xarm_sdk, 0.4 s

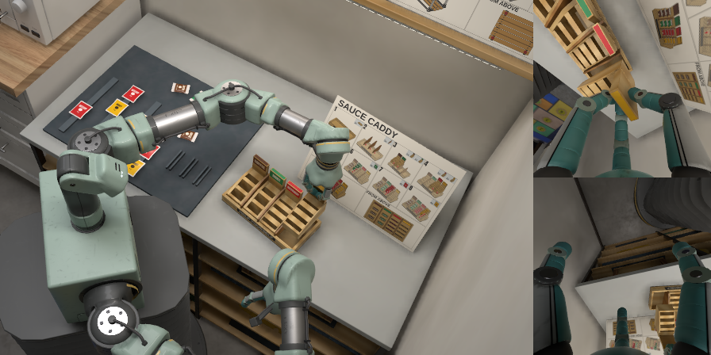R 402 -208 237, 0 0 -100, 0 100 0, 142, tips 0 -82 147, 71 41 147, -71 41 147. L 605 108 205, 2 1 -100, 83 56 2, 5, tips 0 18 146, 6 -4 145, -5 -4 146. Base. Camera 136 -645 1575, 21 51 -84, 96 -25 9
right.set_servo_cartesian([402.4, -207.9, 237.4, 179.9, -0.1, -180.0])
right.set_gripper_position(850)
right.move_thumb(0.0, -81.8, 146.7)
right.move_index(70.7, 40.8, 146.7)
right.move_middle(-70.7, 40.8, 146.7)
left.set_servo_cartesian([604.8, 108.2, 204.6, 178.8, 0.1, 124.1])
left.set_gripper_position(28)
left.move_thumb(0.0, 17.7, 145.8)
left.move_index(5.6, -4.3, 145.4)
left.move_middle(-4.5, -4.2, 146.1)
base.move(0.0, 0.0, 0.0)

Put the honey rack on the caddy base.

right.set_servo_cartesian([402.2, -208.0, 237.5, 179.9, -0.1, -180.0])
left.set_servo_cartesian([601.5, 113.8, 168.0, 179.5, 0.0, 124.6])
left.set_gripper_position(110)
left.move_thumb(0.0, -4.8, 134.0)
left.move_index(-19.7, 11.4, 123.6)
left.move_middle(21.3, 12.7, 123.2)
base.move(0.1, -0.2, 0.0)
